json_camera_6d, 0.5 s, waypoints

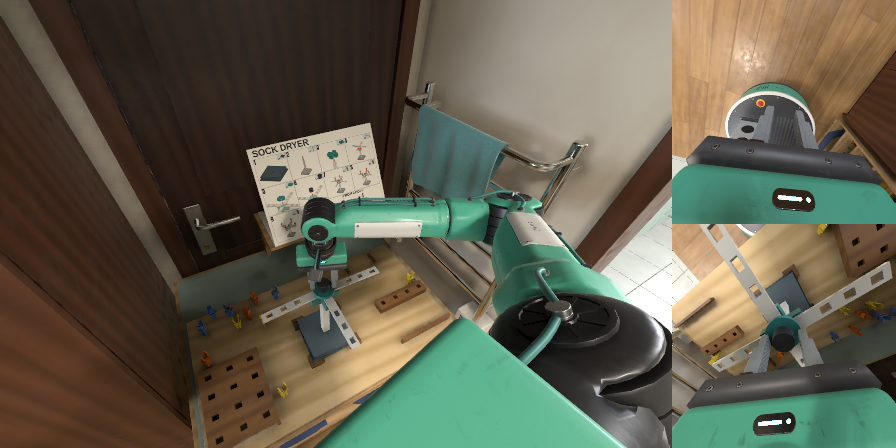R -32 148 736, 1 75 66, -99 8 -7, 42. L -290 957 359, 0 75 66, -63 -51 58, 30. Base. Head -38 42. Camera 1658, 0 -75 -66
{"right": {"position": [-0.032, 0.148, 0.736], "rotation": [0.105, 0.657, -0.747, -0.994, 0.075, -0.074], "gripper": 0.042}, "left": {"position": [-0.290, 0.957, 0.359], "rotation": [-0.775, 0.421, -0.472, -0.632, -0.513, 0.581], "gripper": 0.030}, "base": [0.000, 0.000, 0.000], "head": [-0.656, 0.725]}

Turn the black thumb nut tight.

{"right": {"position": [-0.032, 0.147, 0.736], "rotation": [0.595, 0.534, -0.601, -0.804, 0.395, -0.444], "gripper": 0.024}, "left": {"position": [-0.290, 0.957, 0.359], "rotation": [-0.775, 0.421, -0.471, -0.632, -0.513, 0.581], "gripper": 0.030}, "base": [0.000, 0.000, 0.000], "head": [-0.655, 0.726]}
